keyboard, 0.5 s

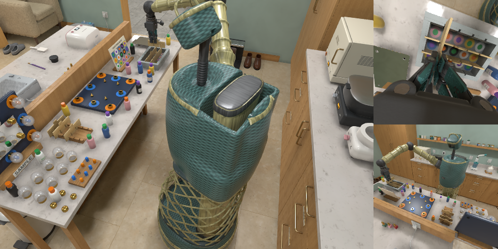R -220 891 1769, 4 100 -1, -28 0 -96, 3. Base. Camera 1015, 2 70 71, 100 -2 0

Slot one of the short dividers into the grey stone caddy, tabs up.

> f5 w1 x3
